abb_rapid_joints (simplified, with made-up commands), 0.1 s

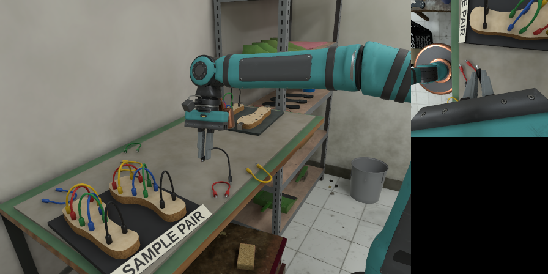R joints -1 -13 108 18 89 76, 508 77 115, -8 31 -95, 97 24 0, 10. Camera 47 670 490, 56 -73 -39, -81 -58 -6
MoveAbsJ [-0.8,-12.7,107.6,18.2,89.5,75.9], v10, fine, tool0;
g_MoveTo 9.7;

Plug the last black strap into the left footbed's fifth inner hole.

MoveAbsJ [4.1,-11.1,104.8,12.6,90.8,71.5], v300, fine, tool0;
g_MoveTo 0.0;
